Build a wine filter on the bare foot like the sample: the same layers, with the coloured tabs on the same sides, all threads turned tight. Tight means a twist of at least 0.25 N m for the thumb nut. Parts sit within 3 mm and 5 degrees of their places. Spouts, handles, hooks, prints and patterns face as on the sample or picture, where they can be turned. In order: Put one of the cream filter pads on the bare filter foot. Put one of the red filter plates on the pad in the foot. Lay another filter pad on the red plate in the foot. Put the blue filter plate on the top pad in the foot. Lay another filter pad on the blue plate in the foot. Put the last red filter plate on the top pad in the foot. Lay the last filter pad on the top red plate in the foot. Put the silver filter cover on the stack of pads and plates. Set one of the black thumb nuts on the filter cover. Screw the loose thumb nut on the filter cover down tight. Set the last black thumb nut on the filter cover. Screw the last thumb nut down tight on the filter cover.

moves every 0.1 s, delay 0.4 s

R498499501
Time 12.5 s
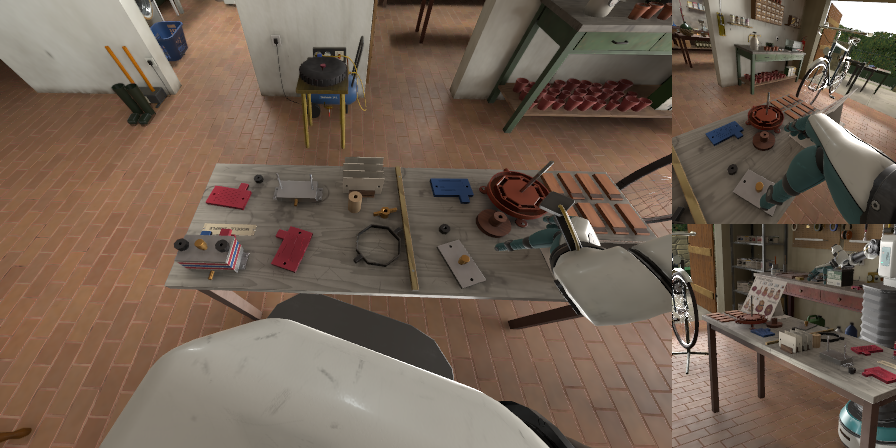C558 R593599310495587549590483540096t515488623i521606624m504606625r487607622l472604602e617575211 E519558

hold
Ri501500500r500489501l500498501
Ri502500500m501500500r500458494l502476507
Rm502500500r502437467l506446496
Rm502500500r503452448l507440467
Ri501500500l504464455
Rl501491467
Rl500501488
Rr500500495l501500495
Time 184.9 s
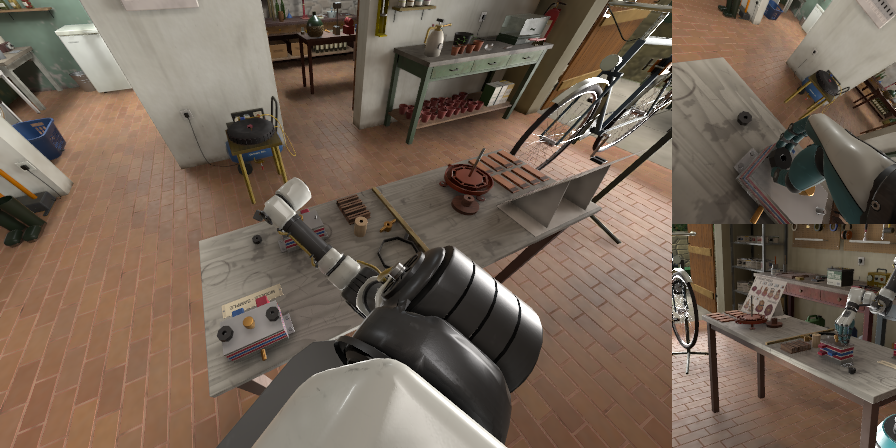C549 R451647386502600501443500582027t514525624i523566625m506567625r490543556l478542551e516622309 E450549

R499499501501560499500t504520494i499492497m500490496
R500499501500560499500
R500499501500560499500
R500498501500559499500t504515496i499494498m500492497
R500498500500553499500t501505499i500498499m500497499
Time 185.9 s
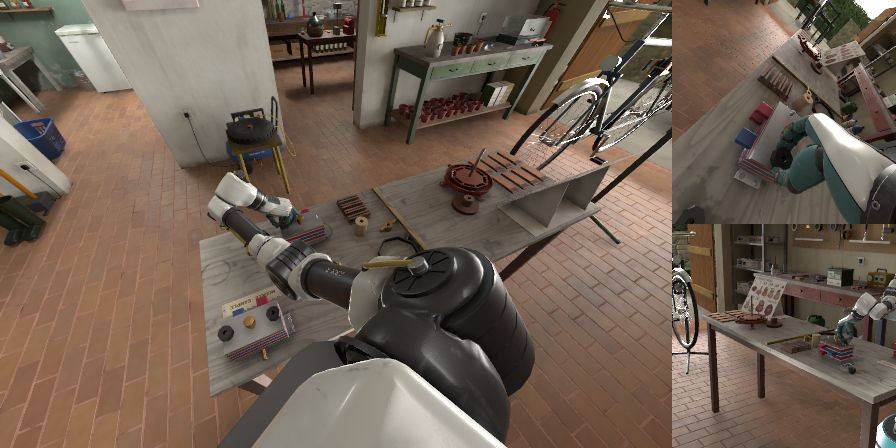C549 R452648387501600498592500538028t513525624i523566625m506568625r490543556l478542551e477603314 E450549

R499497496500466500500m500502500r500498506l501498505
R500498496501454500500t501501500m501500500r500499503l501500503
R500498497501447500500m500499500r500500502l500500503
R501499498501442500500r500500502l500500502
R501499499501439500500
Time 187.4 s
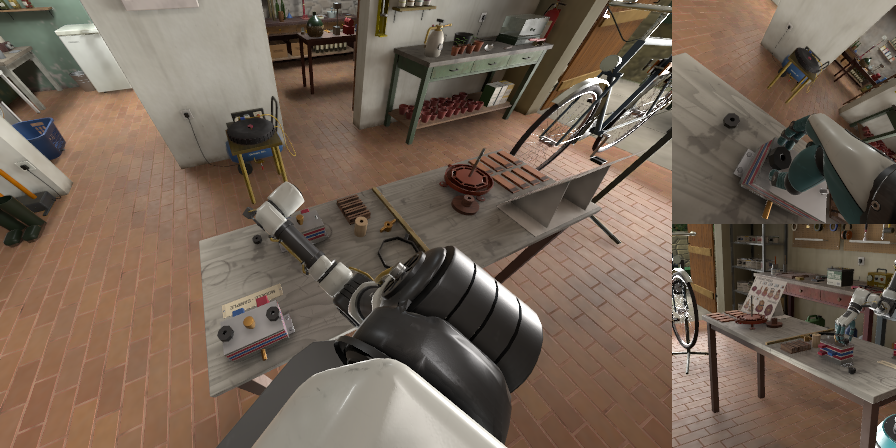C549 R452648386501600500449500586039t515520625i523574626m506574625r490540566l478539559e511623305 E450549

R500497499499442501500
R500497500499443500500
R500497500499443500500t500504500i500495500m500496500
R499497499499449500500t500506500i500494500m500495500
R499497498499457500500i500494500m500495500
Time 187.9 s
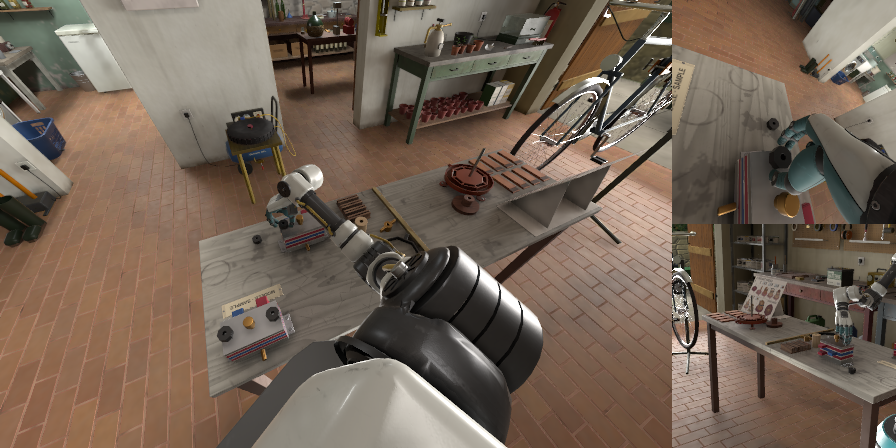C549 R452648385501600501400501507039t515520625i523574626m506574625r490540566l478539560e523614321 E450549

R500497498500463500500t500502500i500499500m500495500
R500497498500468500500t499500500m500495500
R500497498500479500500t500502499i500497499m500499499
Rt500510498i500493498m500497498r500500499l501500499
R502498498500498500500t501516497i499490498m500495498r500500497l501500497
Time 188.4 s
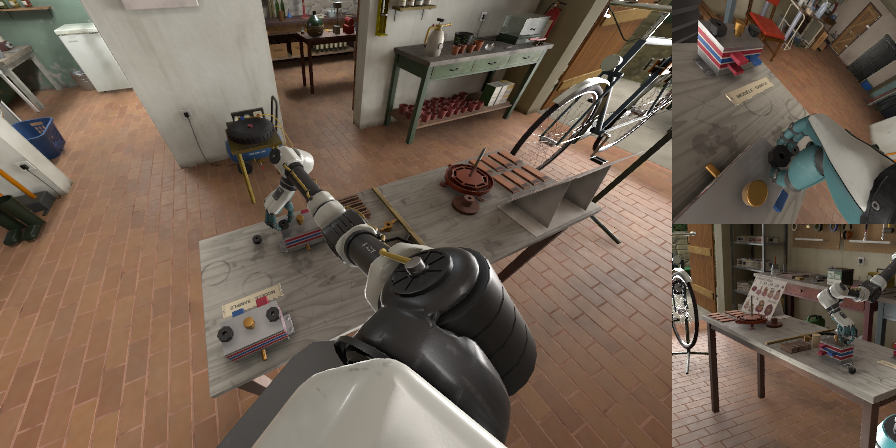C549 R452648386500600500426500432031t515523625i524569626m506568625r490540566l478539560e504600333 E450549

Rt501516496m500494498
Ri499491498r500500497l501500497
Rt501515496i499490498m500493498r500500497
R501498498501508500500t502517495i499488497m500492497l501501498
R501498498501520500500t502519495i498487497m500491497r500500497l500501498
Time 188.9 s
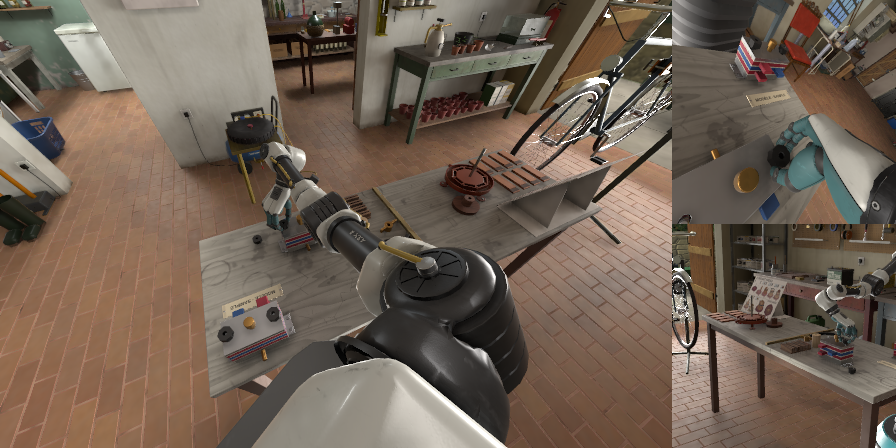C549 R452648386500600500445500417027t515525624i524568626m506566625r490540565l479539558e493589336 E450549

R501498498500530500500t502517495i498489497m500493497l500500498
R501498498500535500500t502520495i498488497m499492497r500501497l500500498
R501498498500542500500l500501498
R501498497500550500500r500501498
R500498497500556500500m500492497r500501499l500501499
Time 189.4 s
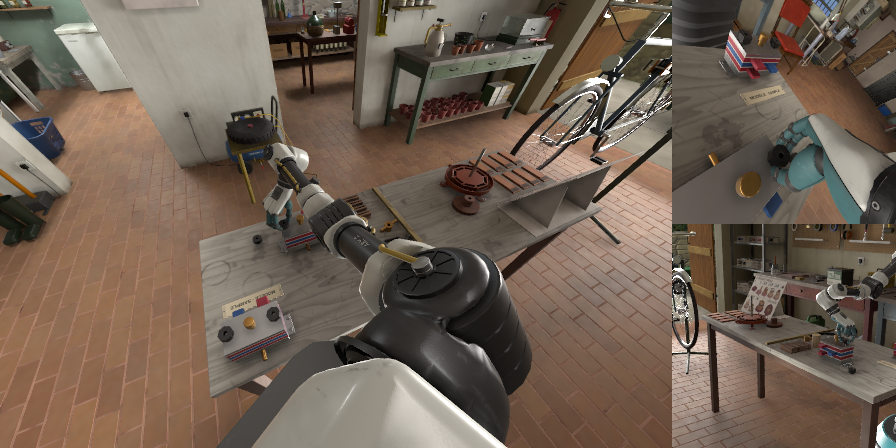C549 R452648386500600500437500422026t515526624i524568626m506566625r490540560l479540554e498594335 E450549

R500498497500558501500
R499498497500559501500
R499498497501560501500t504520494r499501499l500501499
R498498497501561500500
R498498497501562500500
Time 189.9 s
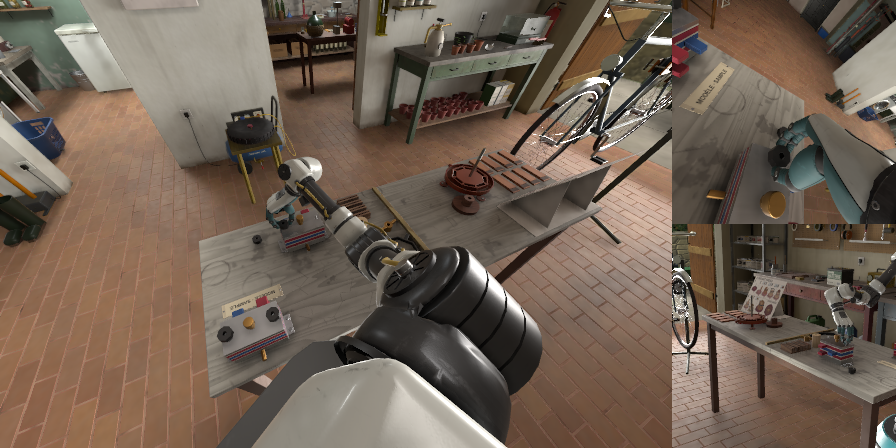C549 R452648386501600500402501481026t514526624i524568626m506566625r490541557l478541552e518609327 E450549

R498498498500562500500
R498498498501562500500
R498498498501564500500
R497498498501564500500t505520494r500501500
R497498499501564500500
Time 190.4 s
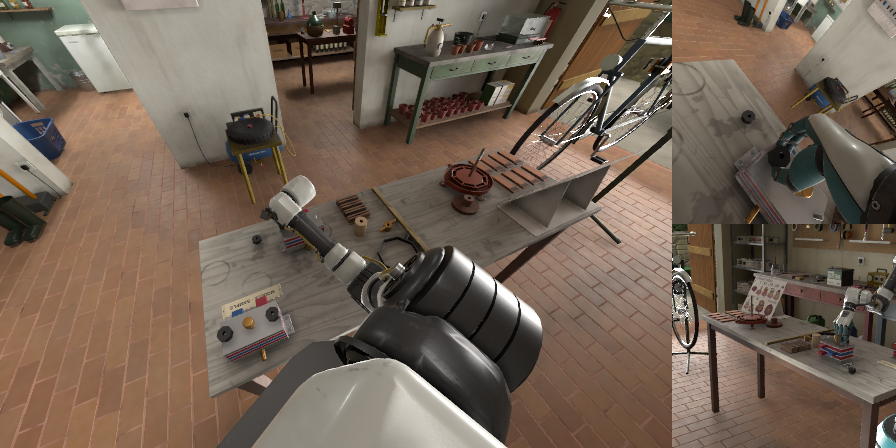C549 R452648386501600500429501570026t514526624i524567626m506566625r490542556l478542551e519621311 E450549

R497498499501564500500
R497498500501564500500
R497498500500564500500
R497498501500562499500t504513497i499493498m500495498
R497497501500556499500t501502500i500499500m500499500
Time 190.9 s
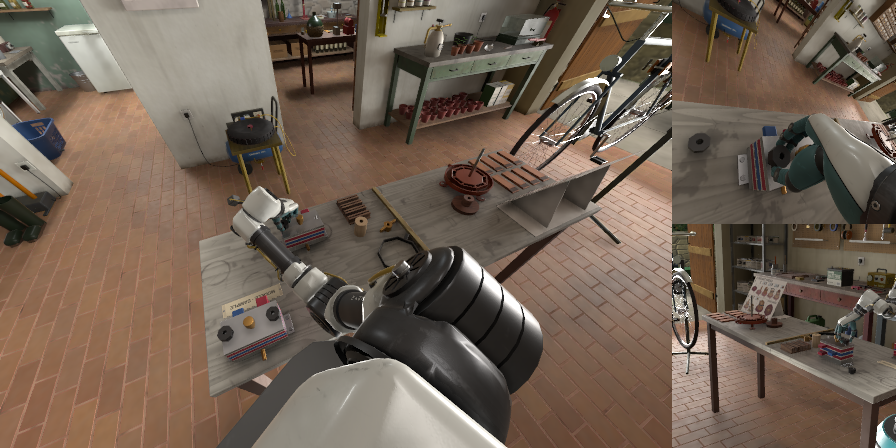C549 R453648386500600499521501598026t514525624i524567626m506566625r490543556l478542551e497621302 E450549

R498497501500551499500t500498500i500502500m500502500
R499497501501537500500t501496500i500504500m500503500
R499497500501518500500t502494500i500507500m500506500r500499501l500499501
R500498499500494500500t503495500i500505500m501506500r500500503
R500497498500472500500t501498500r500499504l501498505
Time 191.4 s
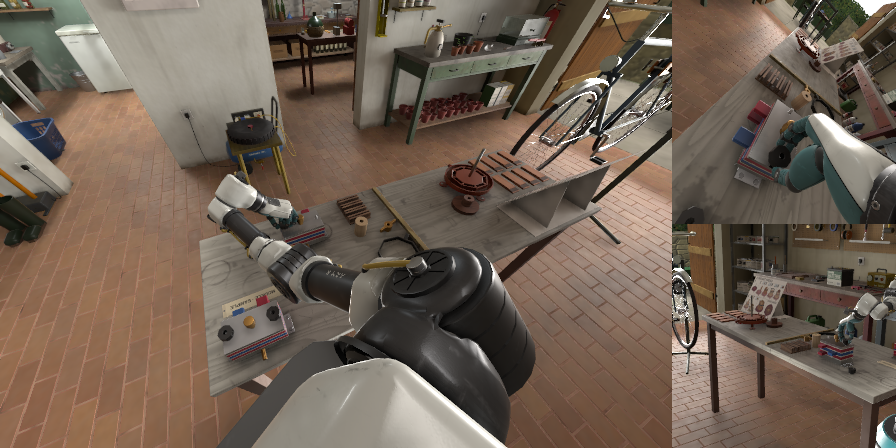C549 R452648386500600500596500528028t512524624i524568626m506567625r490543556l478542551e477604313 E450549

R501498497500457500500t501500500i500500499m500501500r500498507l501499504
R501498497500447500500t500501500i500499499l501499506
R500499498500441500500i500499500m500499500r500499505
R500499499500438500500r500500502l501499503
R501499500500437500500m501502500r500500501
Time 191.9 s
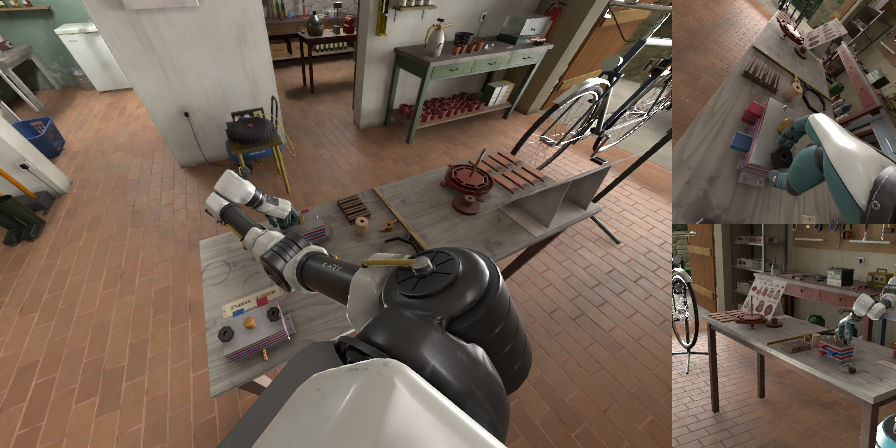C549 R452648386500600500597500526041t515519624i524575626m506575625r490542560l478540554e475599316 E450549

R501498500500436500500l500500501
R500498499501437500500
R500498498500437501500
R500498498500437501500
R500498499500437501500
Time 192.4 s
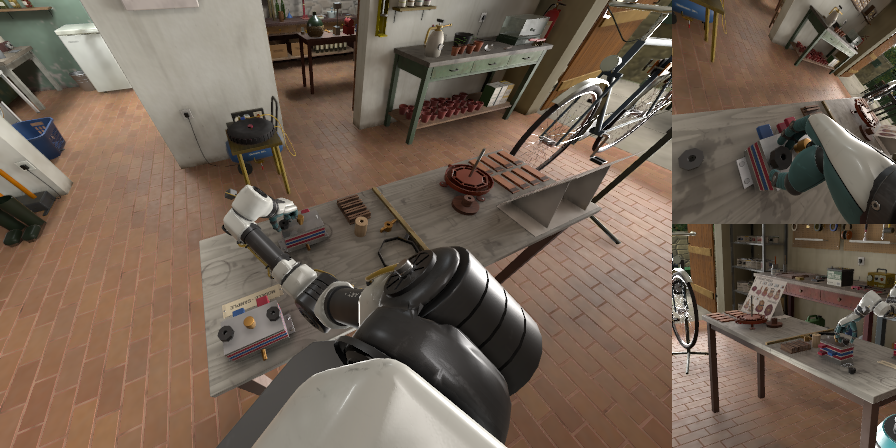C549 R452648386500600499534500594039t515519624i524574626m506574625r490540566l479539559e491618303 E450549

R499498499500439501500
R499498499499439500500
R499498499499440500500
R500498499499441500500
R500498499499442501500
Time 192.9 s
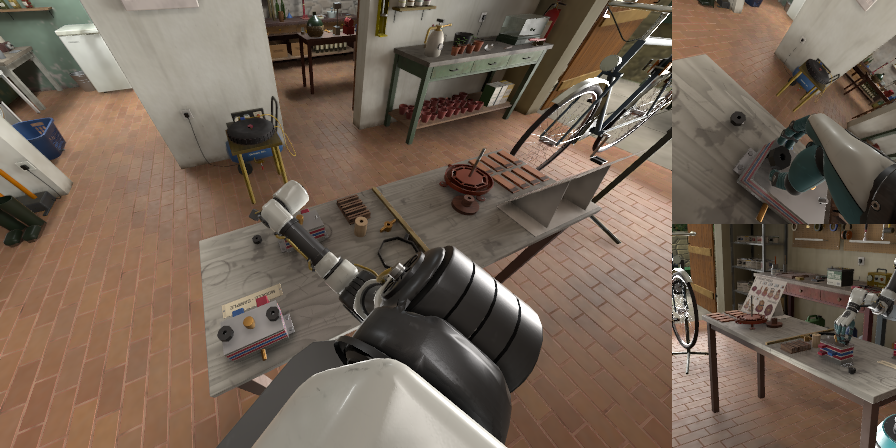C549 R452648386501600500438500578040t515519624i524574626m507574625r490540566l478539560e515623307 E450549

R500497500499442501500
R500497500499442500500
R500497500499447500500t500505500i500494500m500495500
R499497498499455500500
R499497498499462500500t500505500i500494500m500495500
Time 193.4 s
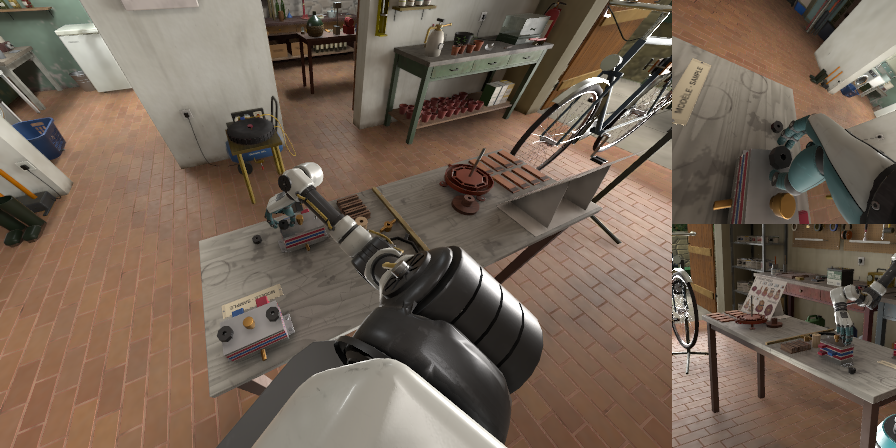C549 R452648385501600501400501494040t515519624i524574626m507574625r490540566l478539560e522612324 E450549

R500497498500466500500t500504500i500499499m500495500
R501497497500476500500t500499500m500495500
R502497497500488500500t500502500i499497500m500499500
Rt500510498i499492499m499497499r500500499l500500499
Rt501514497m499496498r500500497l501500497
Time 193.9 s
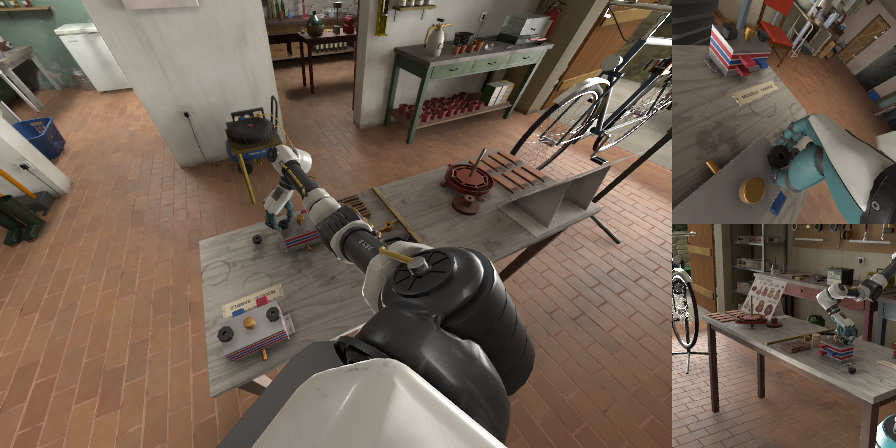C549 R452648386500600500432500427031t515524625i524570626m507569625r490540566l478539560e501597334 E450549

R501498498t501514497i499492498m500495498
Rt502514496i499491497m500494497r500500497l501501497
R501498498501500500500t503516496i499490497m500493497r500500497
Rl501500498
R501497498t503517496r500500497l500500498
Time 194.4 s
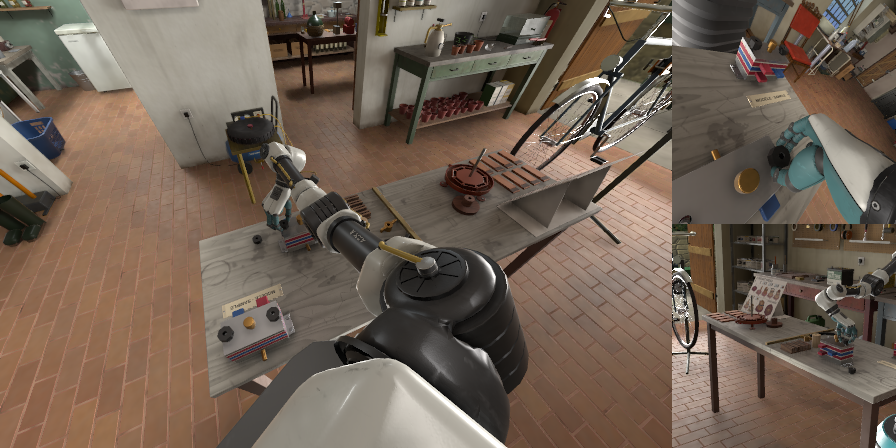C549 R452648385500600499445500417028t514525624i524569626m506567625r490540564l479539558e493589336 E450549

Rt503518495i498489497l500500498
R501498498500505500500t503520494i498488497m500492497r500501497l500500498
R501498499500516500500l500501498
R501498498500527500500r500501498
R501498498500533500500t503519495r500501499l500501499
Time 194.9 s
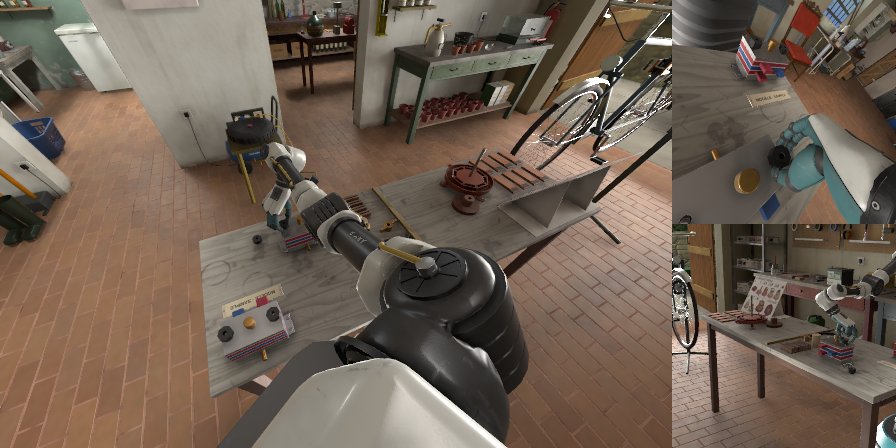C549 R452648386500600500445500417027t514525624i524568625m506567625r490540560l479540554e494590336 E450549

R501498498500539500500
R500498498500548500500
R500498498501554500500r499501499l500501499
R500498497501557501500
R500498498501558501500
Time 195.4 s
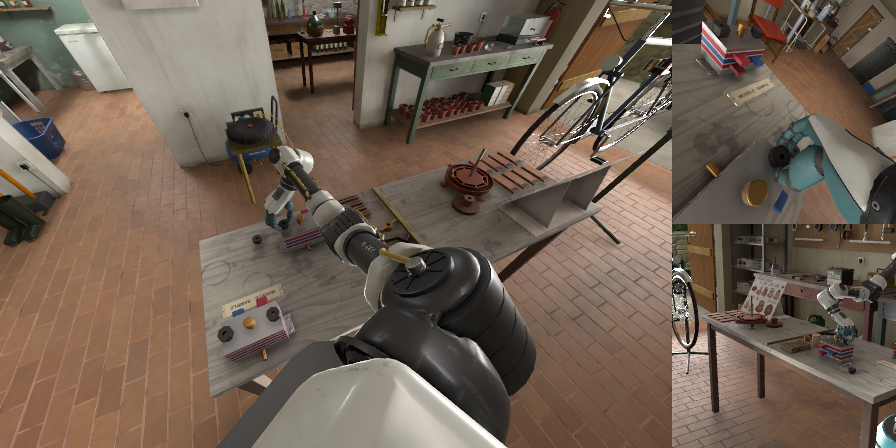C549 R452648386500600500420500440027t513526624i524568625m506567625r490541557l478541552e504599333 E450549

R499498498500560501500
R499498498500560500500t505519495r500501500
R498498498501561500500
R498498498501561500500
R498498498501562500500
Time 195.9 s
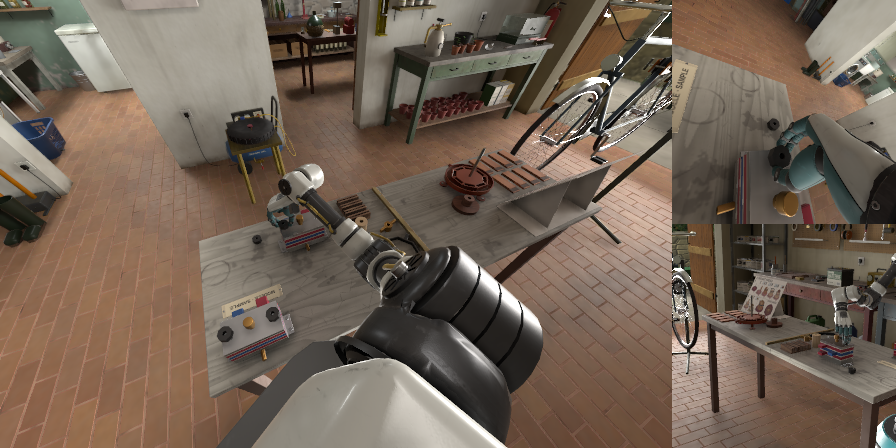C549 R452648386501600500403501523027t513526624i524568625m506567625r490542556l478542551e523613322 E450549

R498498498501563500500
R498498498501564499500
R498498499500564499500t506520494
R497498499500563499500
R497498499501564500500
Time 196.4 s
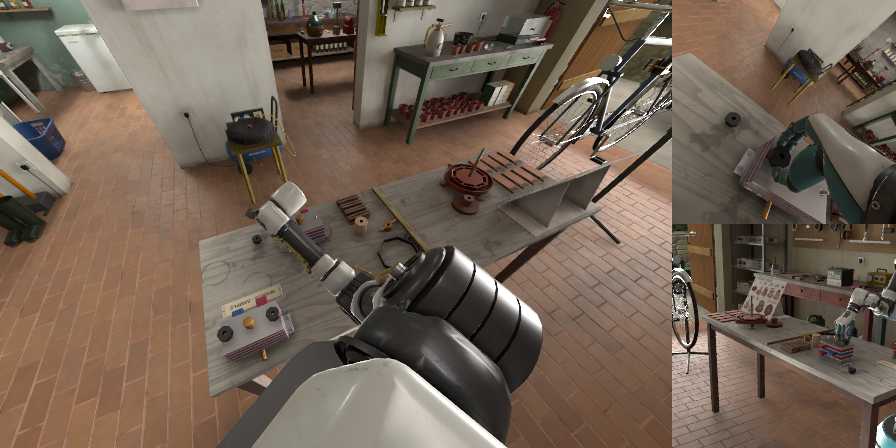C549 R452648386500600499465501594027t513525624i524568625m506567625r490543556l478542551e513623306 E450549

R497498500501564499500
R497497500501562499500t505515496i499492498m500494498
R498497500500557499500t502505499i500497499m500498499
R498497500500553500500t501499500i500501500m500501500
R498497500500542500500t501497500i500503500m500503500
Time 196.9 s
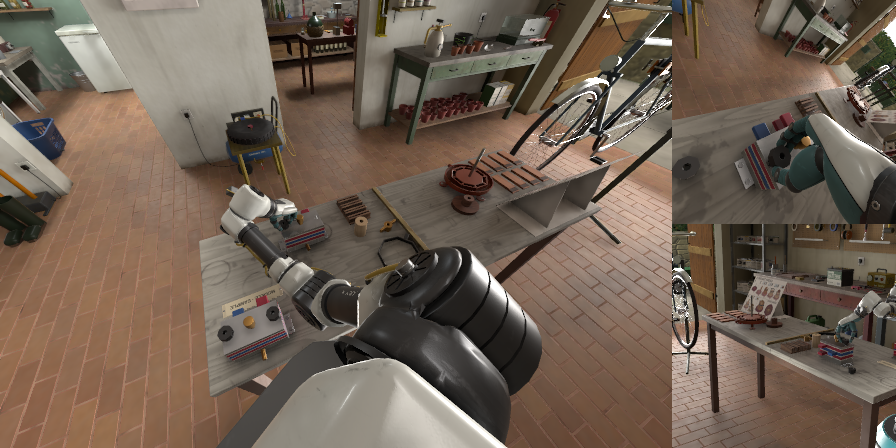C549 R452648386500600499554501584027t513526624i524568625m506567625r490543556l478542551e489617304 E450549

R499497500500523500500t502495500i500505500m500504500
R500497498500501500500t502495500i500505500m500504500r500498504l501498504
R500498497500478500500t502497500i500503500m500504500r500499503l500499503
R500498497500462500500m500502500r500498507l501498505
R500499498500450500500l500499503
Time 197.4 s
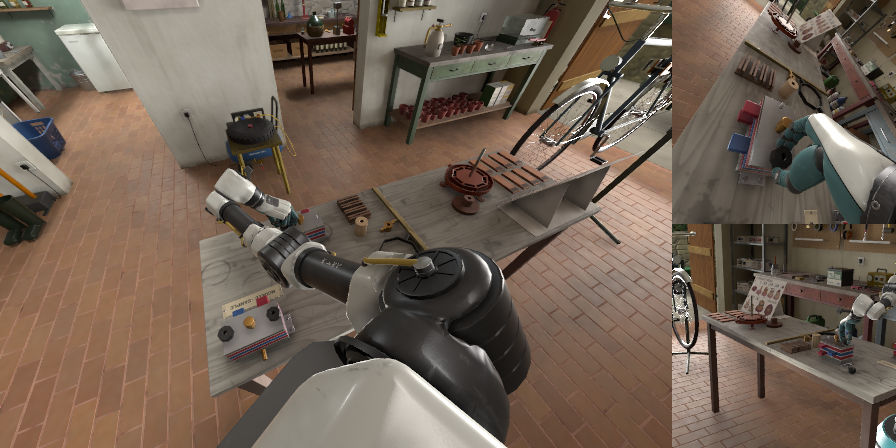C549 R452648386500600500600500508032t513523624i524570625m506570625r490543556l478542551e474596317 E450549

R501498499500442500500r500500504l500500503
R501498499500438500500r500500502l500500503
R501499499500436500500r500500502l501500502
R500498499501437500500
R500498499501437500500r500500501l501500501
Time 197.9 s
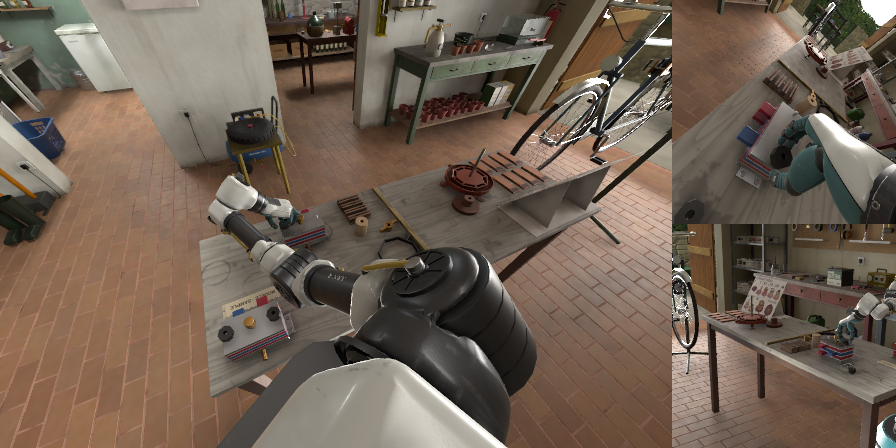C549 R452648386500600500585500552039t515519624i524574625m506572625r490540563l478539556e479606311 E450549

R500498499501437500500
R500498499500437500500
R500498498500437501500
R499498499499438501500
R499498499499440501500
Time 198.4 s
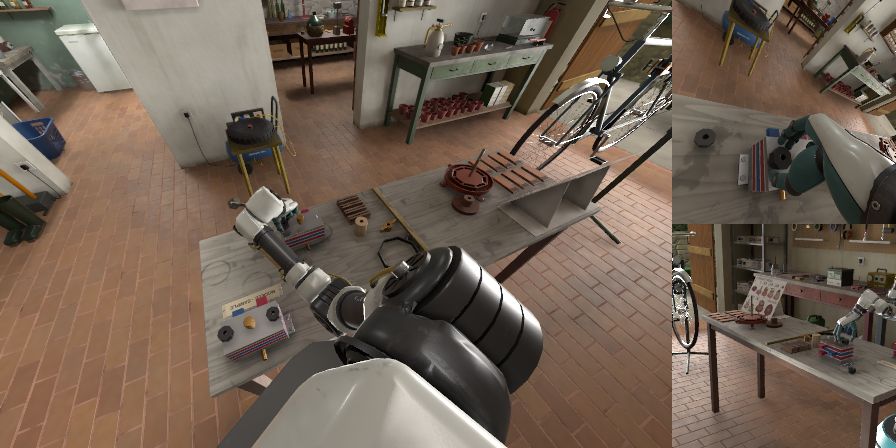C549 R452648386500600500500500600040t515519624i524574625m506574625r490540566l479539559e499622302 E450549

R499498499499440500500
R500497499499440500500
R500498499499441501500
R500497499499442501500
R500498499499442501500
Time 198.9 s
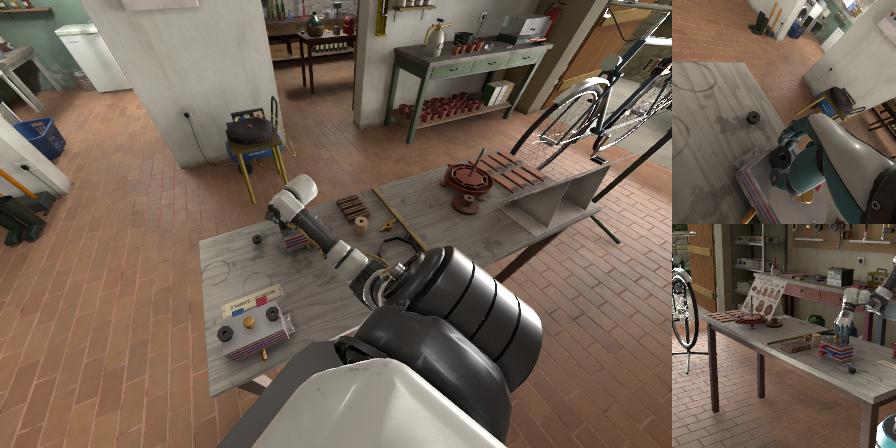C549 R452648386501600500416500554040t515519624i524574625m506574625r490540566l479539559e520620312 E450549

R499497500499445500500t500504500i500495500m500496500
R499497499499453500500
R499497498499461500500t500504500i500495500m500496500
R501497498500465500500t500503500i500495500m500496500
R501497498500472500500t500504500i500495500m500496500
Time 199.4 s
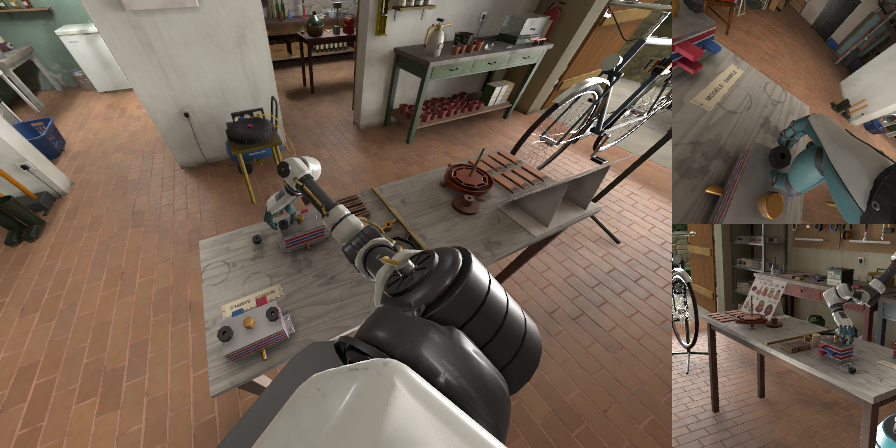C549 R452648386500600501407501463040t515519624i524574625m506574625r490540566l479539559e516608328 E450549

R501497497500483500500i500500499m500496500
Rt500499500i500500499m500496500
Rt500504499i499495499m500499499
Rt501512497i499491499m500497498r500500498l500500498
R501498498501502500500t501515497i499491499m500495498r500500497
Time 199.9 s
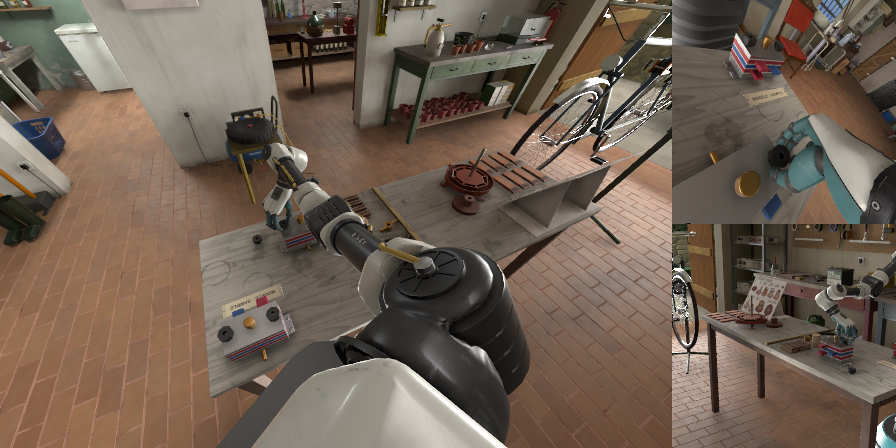C549 R452648386500600500443500418029t515524624i524569626m506567625r490540566l479539559e495591336 E450549

R501498499501511500500t501515497i499491498m500494498r500500497l501500497
R501498499501523500500t502516496i499490497m500494498r500500497
R501498498500531500500t502516496m500493498r500500497l501501498
R501498498500536500500t502518495i498489497m500492497r500500497l500500498
R500498498500543500500t503519495i498488497r500500497l500500498
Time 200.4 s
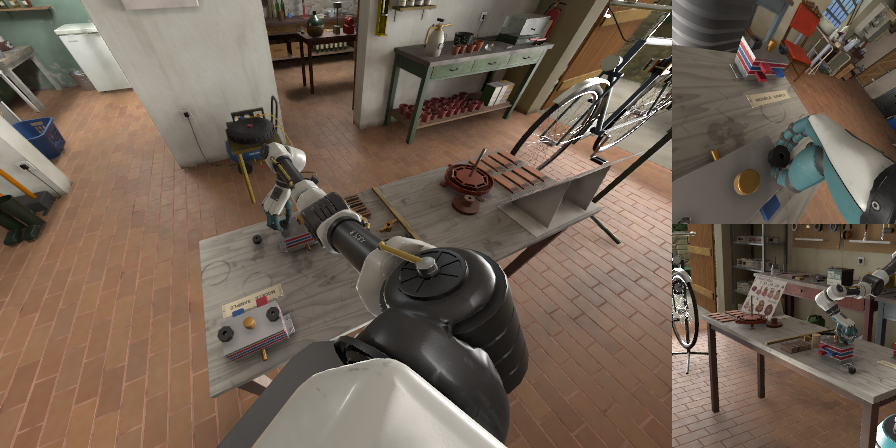C549 R452648386500600500445500417027t515525624i524568626m506566625r490540564l479540558e493589336 E450549

R500498498500551500500l500500498
R500498498500556501500r500501497l500501498
R500498497500558501500
R500498497501559501500
R499498497501559500500t504519495r500501499l500501499
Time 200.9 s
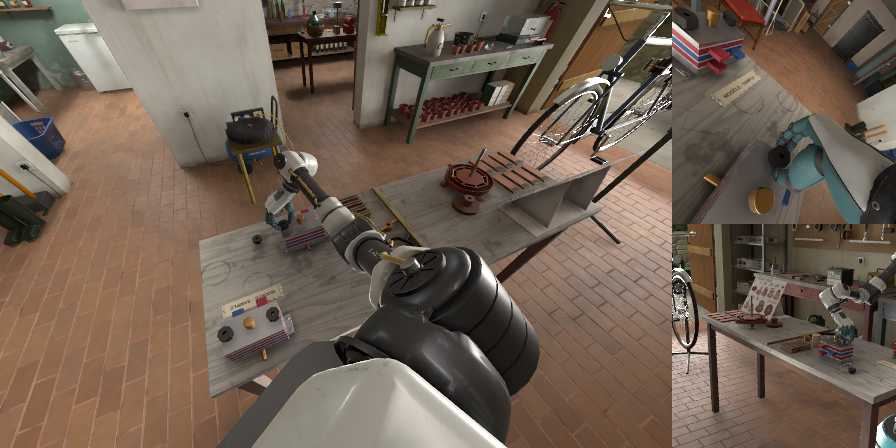C549 R452648386501600500409501459026t514526624i524567625m506566625r490540559l479540554e510604331 E450549

R498498498501561500500
R498498498500562500500
R498498498501562500500t505519494r499501499
R498498498501562500500
R498498498501563500500
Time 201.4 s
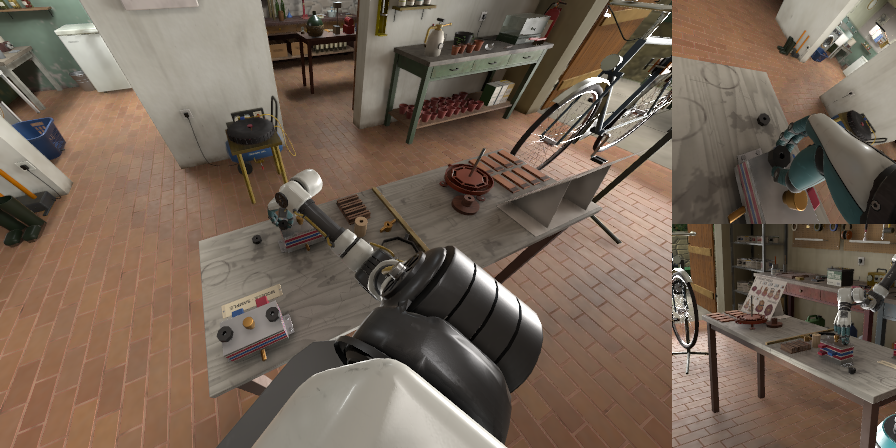C549 R452648386501600500413501549026t514526624i524567626m506566625r490541557l478541552e524617317 E450549

R498498499500564500500
R497498499500564499500
R497498499500564499500
R497498499501564499500
R497498500501565499500
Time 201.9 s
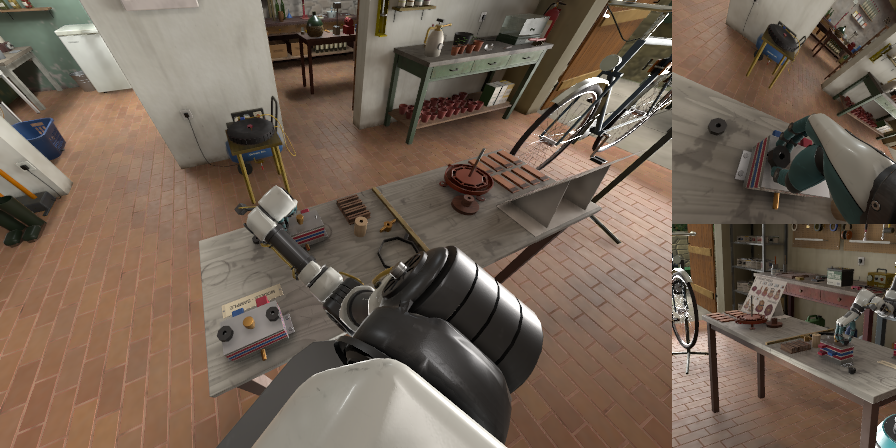C549 R453648386500600500494500600026t514525624i524567626m506565625r490542556l478542551e506623303 E450549

R497497500500561499500t503510498i499495499m500497499
R497497500500555500500t501500500i501500500m500499500
R498498501500548500500t501498500i500502500m500502500
R499498500500533500500t501496500i500504500m500503500
R499497500500515500500t502494500i499507500m500506500r500499502l500499501
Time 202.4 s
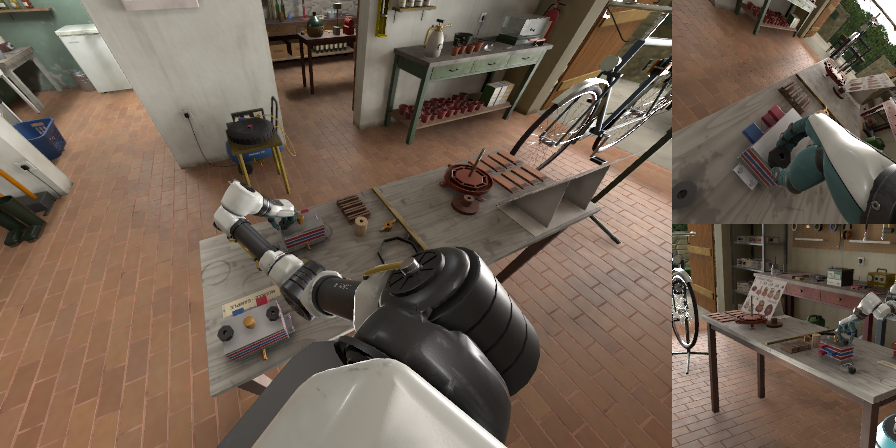C549 R452648386500600500582500557026t513525624i524566625m506566625r490542556l478542551e483612308 E450549

R500498498500491500500t502496501i499505500m500506500r501497503l500500503
R500497498500470500500t501499500r500499506l500499504
R501498497500456500500t501501500m500501500r500499504
R500498497500446500500r500500503l501498504
R500498498500441500500r500500502
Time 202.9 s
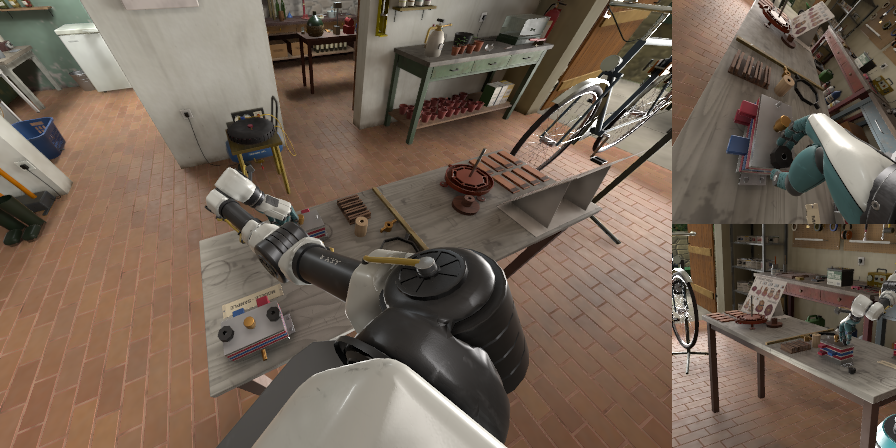C549 R452648386500600500600500505038t514520624i524573626m506572625r490541557l478541552e473594318 E450549

R501499499500438500500r500500502l501499503
R501498500500437500500r500500502
R500498499501436500500r500500502
R500497499501436500500r500500502l500500501
R500498499500436500500
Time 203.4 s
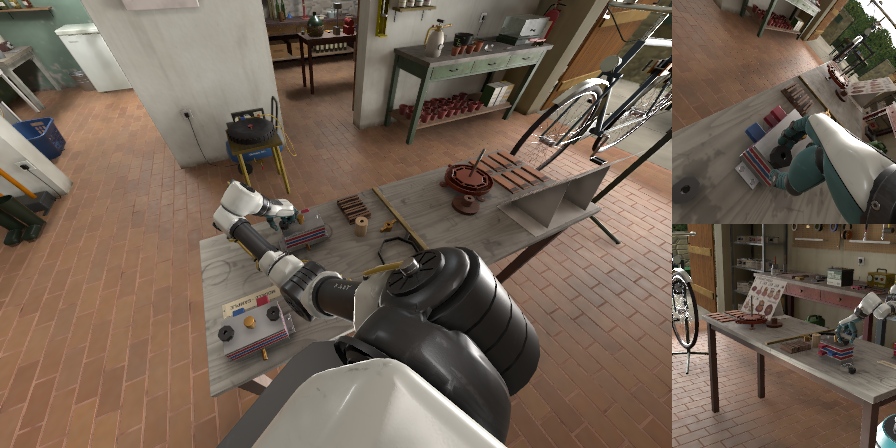C549 R452648386500600500567500574039t515520624i523574626m506573625r490540563l479539558e484612307 E450549

R500498499500437500500
R499498499500438501500
R499499499500439501500
R500498499499440501500
R500498499499440500500
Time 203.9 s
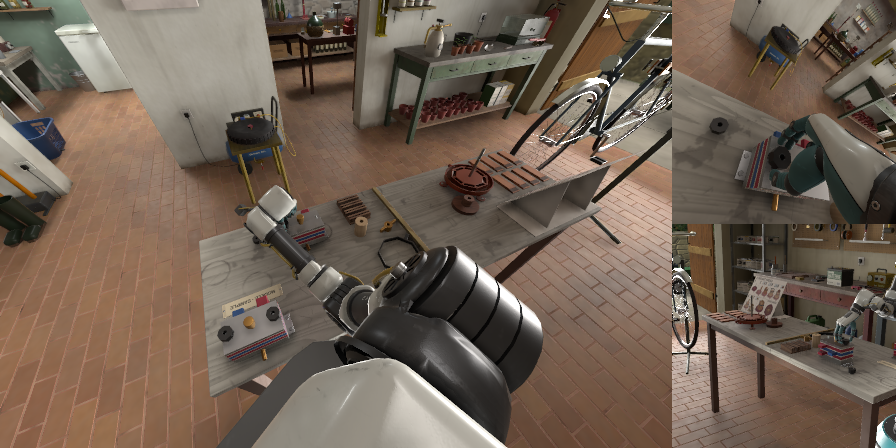C549 R452648386501600500472500596039t515520624i523574626m506574625r490540566l479539560e506623303 E450549

R500497499499440500500
R499498499499442500500
R499497499498442501500
R499497500498442500500i500498499m500499500
R500497499499447501500t500504500i500494499m500496500
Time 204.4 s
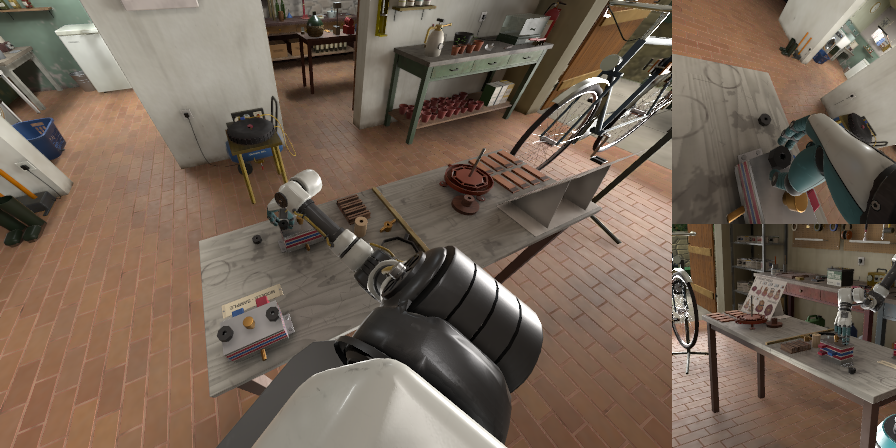C549 R452648386501600501404501529039t515520624i523574626m506574625r490540566l479539560e523617317 E450549

R500497498500456501500i500495500m500496500
R500498498500464500500t500504500m500496500
R501497498500467499500t500503500i500501500m500496500
R501497498500476500500t500498500m500496500
Rt500499500i500499500m500501500
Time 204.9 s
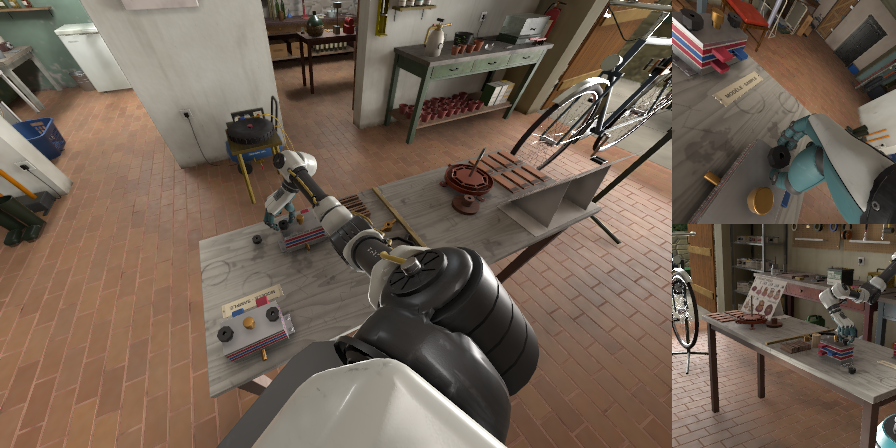C549 R452648386500600500414500449036t515521624i523572625m506572625r490540566l479539560e509603331 E450549

R501498498t500507499i500495500m500498499r500500499l500500499
Rt501515497i499492499m500494498r500500497l501500497
Rt501515497i499492498m500493498
Ri499491498m500493498r500500497l501501497
Rr500500497
